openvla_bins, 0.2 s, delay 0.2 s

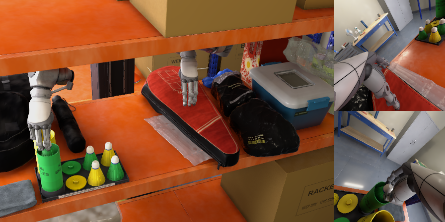R -391 105 1354, -5 87 49, 3 49 -87, 18, tips 16 34 134, 26 70 135, 7 67 135, -11 47 60. L 71 -66 1699, -5 83 55, -15 -55 82, 104, tips 9 10 133, 25 -112 135, 6 -113 135, -11 -113 131. Base. Camera 1064, 5 -83 -55

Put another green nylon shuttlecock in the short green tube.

128 128 128 128 128 128 8 128 128 128 128 128 128 128 128 128 128 128 128 128 128 128 128 128 128 255 128 128 128 128 128 128 128 128 128 128 128 128 128 128 128
